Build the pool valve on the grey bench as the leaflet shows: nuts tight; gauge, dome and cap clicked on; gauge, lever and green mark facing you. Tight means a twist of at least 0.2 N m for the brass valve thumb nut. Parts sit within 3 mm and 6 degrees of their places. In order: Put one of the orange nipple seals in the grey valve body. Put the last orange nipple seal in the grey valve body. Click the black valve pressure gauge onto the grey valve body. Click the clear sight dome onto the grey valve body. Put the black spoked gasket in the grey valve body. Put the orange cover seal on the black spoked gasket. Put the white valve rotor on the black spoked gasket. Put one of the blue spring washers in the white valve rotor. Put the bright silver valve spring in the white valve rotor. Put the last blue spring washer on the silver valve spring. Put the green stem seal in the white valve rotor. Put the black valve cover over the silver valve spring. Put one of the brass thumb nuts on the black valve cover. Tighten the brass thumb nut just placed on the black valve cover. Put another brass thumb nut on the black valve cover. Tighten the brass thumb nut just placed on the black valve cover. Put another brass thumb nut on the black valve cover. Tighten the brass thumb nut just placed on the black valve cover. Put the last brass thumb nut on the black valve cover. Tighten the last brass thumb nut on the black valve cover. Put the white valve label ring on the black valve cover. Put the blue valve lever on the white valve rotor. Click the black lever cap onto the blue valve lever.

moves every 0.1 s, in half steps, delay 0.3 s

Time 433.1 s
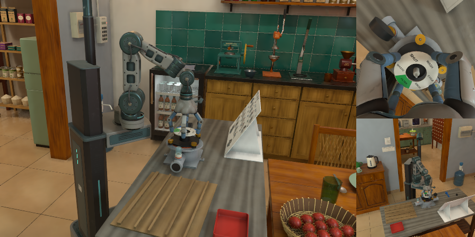C520 R514642594500600500487500401105t500439657i563500658m500563658r439500658e452541595

R500520500i478501498m504479498r516501499
R500526500i478501498m504479498r516501499
R500528500i478501498m504479498r516501499
R500522500i478501498m504479498r516501499
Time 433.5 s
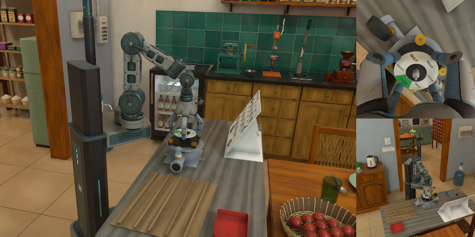C520 R514645594500600500488500401105t500439657i562500658m500563658r439500658e453541595

R500514500i478501498m504479498r516501499
Ri478501498m504479498r516501499
Ri478501498m504479498r516501499
Ri478501498m504479498r516501499
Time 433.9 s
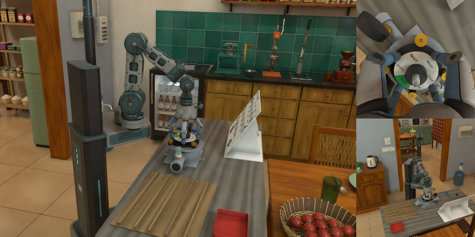C520 R514650593500600500488500401105t500439657i562500658m500563658r439500658e457541595

Ri478501498m504479498r516501499
Rt500510499i484501499m503484499r512501499
Rt500503500i495500500m501495500r504500500
Rt500499500i501500500m500501500r499500500
Rt500497500i503500500m500503500r497500500
Rt500495500i505500500m500505500r495500500
Rt500491500i508500500m500508500r492500500
Rt500493500i505500500m500505500r494500500
